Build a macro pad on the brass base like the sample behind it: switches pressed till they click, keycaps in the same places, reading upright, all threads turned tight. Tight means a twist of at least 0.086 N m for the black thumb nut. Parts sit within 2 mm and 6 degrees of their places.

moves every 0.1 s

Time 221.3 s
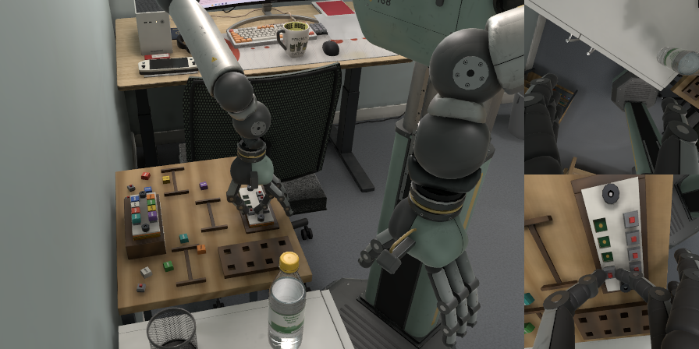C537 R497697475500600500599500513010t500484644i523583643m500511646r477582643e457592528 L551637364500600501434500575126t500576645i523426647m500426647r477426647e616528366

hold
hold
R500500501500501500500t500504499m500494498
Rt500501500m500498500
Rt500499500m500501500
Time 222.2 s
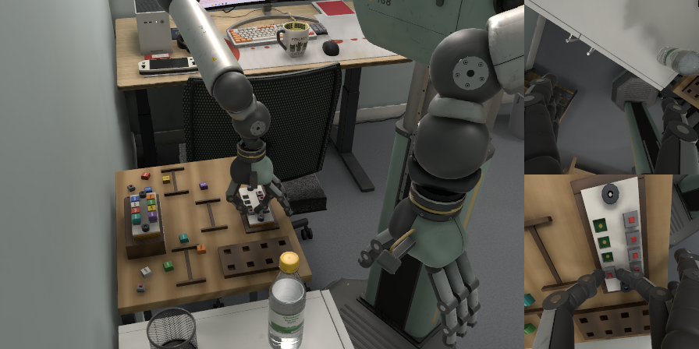C537 R496697475500600500599500512013t500482645i523583643m500513646r477582643e457592528 L551637364500600501434500575126t500576645i523426647m500426647r477426647e616528366

Rm500504500
Rt500499499
Rt500501500
Rm500503501
Rt500501500
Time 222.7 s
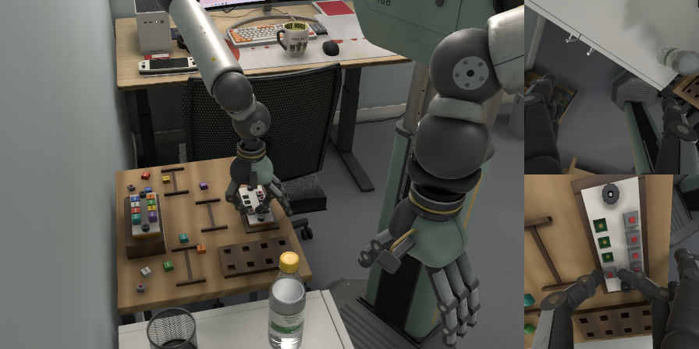C537 R496697475500600500599500512017t500481645i523583643m500515646r477582643e457592528 L551637364500600501434500575126t500576645i523426647m500426647r477426647e616528366

hold
Rm500502501
hold
R500499501
R501491501e497492498
R499483499m500501501
R490484490i500509495m500501500r500509495
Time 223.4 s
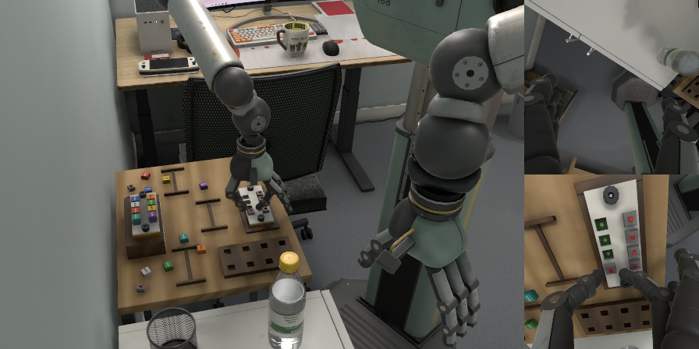C537 R496694475500600500599500512018t500481645i523583643m500517647r477582643e456589527 L551637364500600501434500575126t500576645i523426647m500426647r477426647e616528366

R482489481499504500500i500513492r500513492
R477495476498518500500t500499500i500513491r500513491
R474499474497532500500i500511492r500512491
R471501471497536500500i500508493r500509493
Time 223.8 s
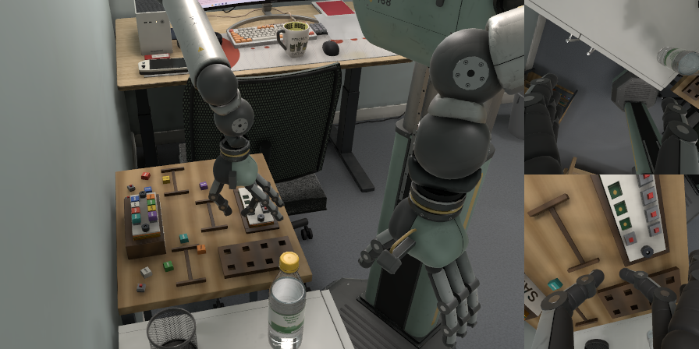C537 R487691465500600498599500487019t500481645i523596634m500518647r477596634e456588525 L551637364500600501434500575126t500576645i523426647m500426647r477426647e616528366

R468501467497534501500i500506495
R467500465497531502500e504502479
R466500465497530502500r500501499e505501476
R466500465497530502500
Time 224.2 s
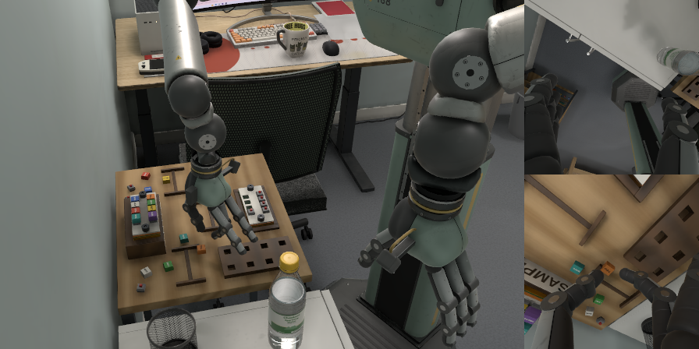C537 R472692449497600495581500442020t500481645i523599632m500518647r477602630e457589518 L551637364500600501434500575126t500576645i523426647m500426647r477426647e616528366

R467501465498530502500
R467501465498531503500
R466501465498531503500i500504496
R466501465498530503500
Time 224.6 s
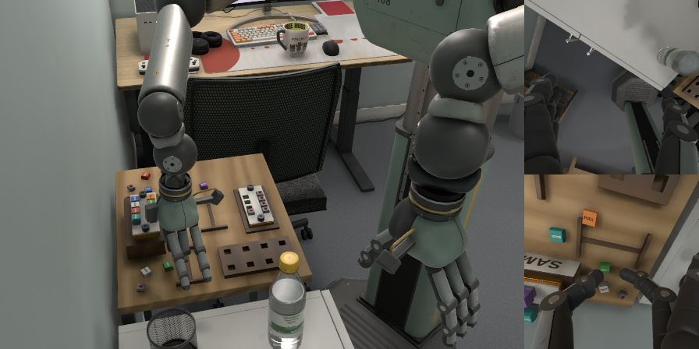C537 R457693434491600496546500411020t500481645i523599632m500518647r477602629e462591504 L551637364500600501434500575126t500576645i523426647m500426647r477426647e616528366

R467500466498529503500
R473500471499525503500
R480499479499518503500
R489499489499510502500
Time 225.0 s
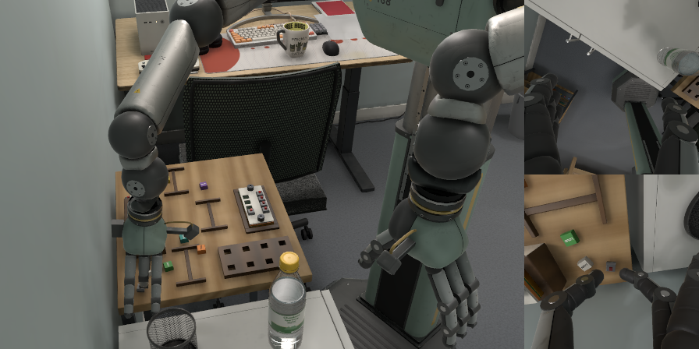C537 R445694421487599499511500401020t500481645i523599632m500518647r477602629e472592487 L551637364500600501434500575126t500576645i523426647m500426647r477426647e616528366

hold
R499499502
hold
hold
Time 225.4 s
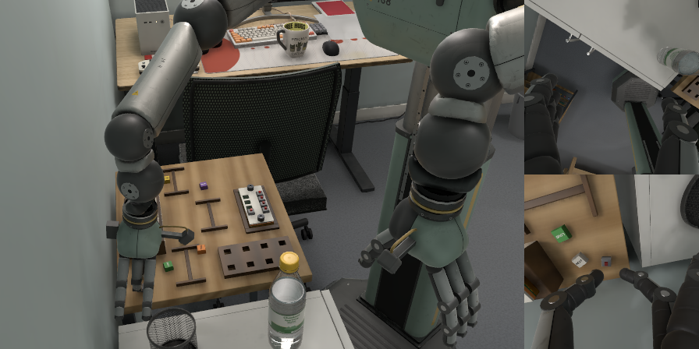C537 R444694420486599499508500400020t500481645i523599632m500518647r477602629e473592486 L551637364500600501434500575126t500576645i523426647m500426647r477426647e616528366

hold
hold
R502498502
hold
